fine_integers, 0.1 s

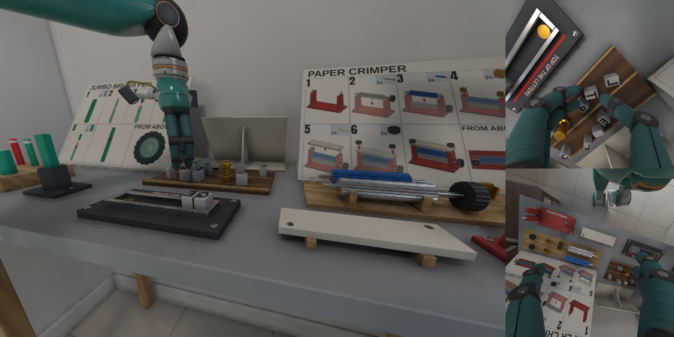R 321 -187 1123, 0 0 -100, 0 100 0, 126, tips 0 -75 146, 12 74 147, -12 74 147. L 545 93 857, 0 0 -100, 93 36 0, 28, tips 0 23 145, 12 -22 147, -12 -22 147. Base. Camera 184 -12 926, 96 -12 -26, -13 -99 0
32146,-18700,112313,10,31403,10,12610,0,-7488,14559,1152,7363,14674,-1151,7363,14674,54509,9299,85715,17813,25839,28,2801,0,2313,14547,1151,-2237,14703,-1152,-2160,14653,0,0,0

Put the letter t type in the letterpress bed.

32145,-18696,112314,10,31403,8,12610,0,-7487,14560,1151,7360,14675,-1152,7360,14675,54474,9406,85414,17800,25844,28,2815,0,2238,14568,1151,-2226,14708,-1152,-2117,14593,-5,7,0
